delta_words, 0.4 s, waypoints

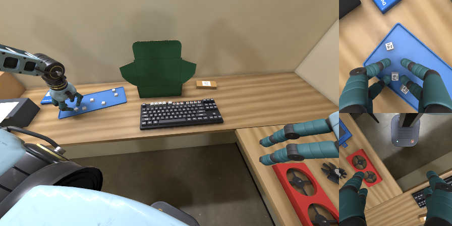R 235 220 70, 0 100 0, -91 0 42, 112, tips 19 -66 131, 19 66 131, -19 66 131, -19 -66 131. L -458 440 419, -27 95 15, 49 0 87, 17, tips 19 17 131, 19 -16 130, -19 -16 130, -19 17 130. Base. Camera 1475, 0 77 64, 100 0 0

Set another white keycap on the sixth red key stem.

R right 0 tipaway 0t500500500i500500500m500500500r500500500 L down 11 away 1 tipaway 0 close 7t500496499i500505499m500506499r500495499 B500500500
